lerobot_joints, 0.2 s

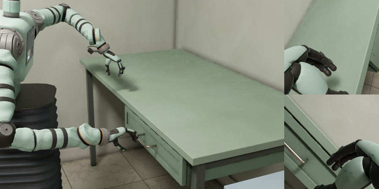R joints 4 44 -26 103 -17 -9 60, 481 -235 760, 56 24 -80, 73 31 61, 40, tips 13 13 105, 18 65 105, 3 66 105. L joints 63 86 -70 129 64 -57 75, 449 250 903, 0 0 -100, -96 29 0, 40, tips 12 -13 104, 18 -65 105, 3 -65 105. Torso joints 234. Base. Camera 383 -1599 1445, 10 94 -33, 99 -11 0
{"right_j1.pos": 4.1, "right_j2.pos": 44.2, "right_j3.pos": -26.4, "right_j4.pos": 103.2, "right_j5.pos": -16.7, "right_j6.pos": -9.2, "right_j7.pos": 60.2, "right_grip.pos": 49, "right_thumb_x.pos": 12.8, "right_thumb_y.pos": 13.1, "right_thumb_z.pos": 104.6, "right_index_x.pos": 18.0, "right_index_y.pos": 65.0, "right_index_z.pos": 105.3, "right_middle_x.pos": 3.3, "right_middle_y.pos": 65.7, "right_middle_z.pos": 105.4, "left_j1.pos": 63.2, "left_j2.pos": 85.9, "left_j3.pos": -70.5, "left_j4.pos": 129.5, "left_j5.pos": 63.6, "left_j6.pos": -57.3, "left_j7.pos": 74.7, "left_grip.pos": 50, "left_thumb_x.pos": 12.5, "left_thumb_y.pos": -12.8, "left_thumb_z.pos": 104.4, "left_index_x.pos": 17.6, "left_index_y.pos": -65.2, "left_index_z.pos": 105.2, "left_middle_x.pos": 3.1, "left_middle_y.pos": -65.5, "left_middle_z.pos": 105.0, "t1.pos": 233.9, "forward.pos": 0.0, "left.pos": 0.0, "turn_left.pos": 0.0}

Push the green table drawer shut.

{"right_j1.pos": 1.7, "right_j2.pos": 45.7, "right_j3.pos": -25.3, "right_j4.pos": 106.4, "right_j5.pos": -16.2, "right_j6.pos": -9.7, "right_j7.pos": 60.3, "right_grip.pos": 49, "right_thumb_x.pos": 12.6, "right_thumb_y.pos": 13.5, "right_thumb_z.pos": 104.6, "right_index_x.pos": 17.7, "right_index_y.pos": 65.0, "right_index_z.pos": 105.6, "right_middle_x.pos": 3.4, "right_middle_y.pos": 66.1, "right_middle_z.pos": 105.3, "left_j1.pos": 63.2, "left_j2.pos": 85.8, "left_j3.pos": -70.5, "left_j4.pos": 129.4, "left_j5.pos": 63.6, "left_j6.pos": -57.4, "left_j7.pos": 74.6, "left_grip.pos": 50, "left_thumb_x.pos": 12.3, "left_thumb_y.pos": -12.1, "left_thumb_z.pos": 104.3, "left_index_x.pos": 17.6, "left_index_y.pos": -66.0, "left_index_z.pos": 105.0, "left_middle_x.pos": 3.2, "left_middle_y.pos": -66.4, "left_middle_z.pos": 105.0, "t1.pos": 233.8, "forward.pos": 0.0, "left.pos": -0.1, "turn_left.pos": 0.0}
